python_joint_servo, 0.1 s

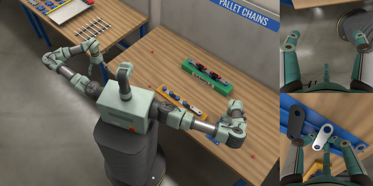R joints 69 99 -91 105 -116 80 8, 274 -584 847, 0 0 -100, -91 41 0, 23, tips 0 -36 151, 9 6 148, -10 7 147. L joints 105 78 -93 131 -120 119 -76, 331 360 1009, 0 0 -100, 0 -100 0, 142, tips 0 82 147, 71 -41 147, -71 -41 147. Torso joints 359. Base. Camera -574 -346 2294, 51 23 -83, 35 -94 -4
right.servo_j([1.198, 1.729, -1.594, 1.834, -2.018, 1.392, 0.138])
right.gripper.move(0.023)
right.move_thumb(0.000, -0.036, 0.151)
right.move_index(0.009, 0.006, 0.148)
right.move_middle(-0.010, 0.007, 0.147)
left.servo_j([1.832, 1.355, -1.622, 2.294, -2.098, 2.079, -1.328])
left.gripper.move(0.142)
left.move_thumb(0.000, 0.082, 0.147)
left.move_index(0.071, -0.041, 0.147)
left.move_middle(-0.071, -0.041, 0.147)
torso.move(0.359)
base.move(0.000, 0.000, 0.000)

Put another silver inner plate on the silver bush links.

right.servo_j([1.210, 1.742, -1.532, 1.888, -2.047, 1.480, 0.146])
right.gripper.move(0.009)
right.move_thumb(0.000, -0.030, 0.150)
right.move_index(0.009, 0.003, 0.147)
right.move_middle(-0.012, 0.005, 0.148)
